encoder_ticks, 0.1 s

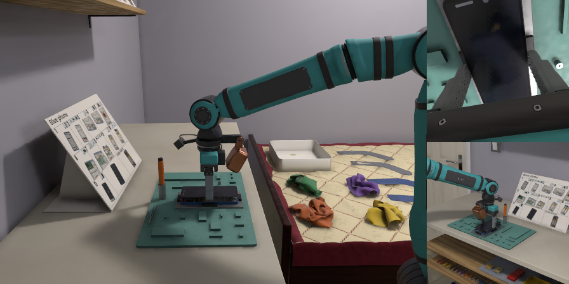R joints 14 2 110 0 68 160, 633 -143 845, 0 0 -100, 10 -100 0, 75. Base. Camera 538 821 1274, 8 -95 -29, -100 -8 -1
2209,2066,3302,2050,2822,3871,75,0,0,2048

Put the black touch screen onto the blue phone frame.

2209,2067,3305,2050,2818,3870,73,0,0,2048
